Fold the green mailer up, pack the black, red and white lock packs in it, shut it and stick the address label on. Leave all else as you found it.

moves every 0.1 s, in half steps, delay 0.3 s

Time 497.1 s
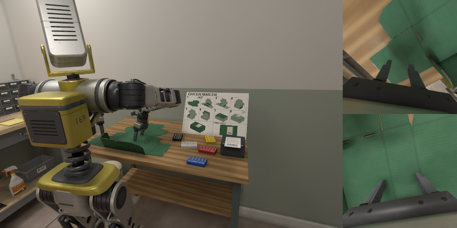C517 R437626532470595512537500593080e498549475 L379617533503600500536498407045e317548496

L476504537497464499500
L476504537497464499500
L478506536496464498500
L480512532496462498500
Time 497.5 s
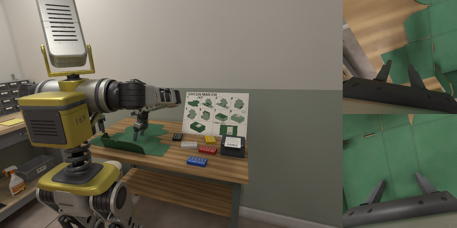C517 R437626532470595512537500593080e498549475 L374617542505600498564495423045e318548497

L481520526497462499500
L486530516497464499500
L491538508497466499500
L498538504497480499500e507510500
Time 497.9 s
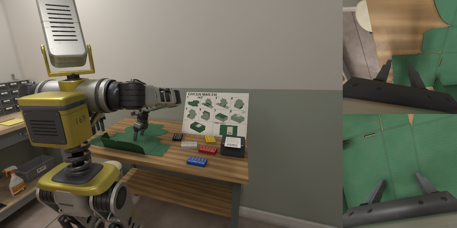C517 R437626532470595512537500593080e498549475 L369619549507600497583492445045e320549498

L504532500
L516518495
L525506491500500500500
L522494493497500492500
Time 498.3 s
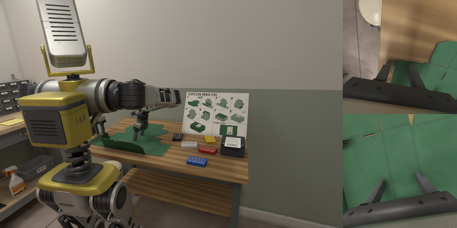C517 R437626532470595512537500593080e498549475 L368626551508600496592491462045e321552498

L516486495494500483500
L515478497490500473500
L515476497486502466500
L518470495483502463500
